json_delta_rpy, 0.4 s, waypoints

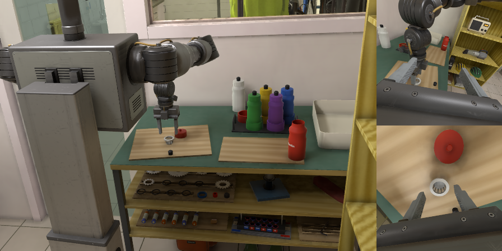R 506 -116 69, 0 0 -100, 5 -100 0, 64. L 399 14 279, 18 -97 -18, -98 -18 0, 96. Base. Camera -1033 -645 830, 88 25 -41, 24 -97 -7

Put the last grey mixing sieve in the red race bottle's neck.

{"right": {"position": {"x": 0.2, "y": -0.1, "z": -26.7}, "rotation": {"roll": 0.0, "pitch": -0.1, "yaw": 0.0}, "grip": 0.41}, "left": {"position": {"x": 0.2, "y": -0.4, "z": 0.0}}}
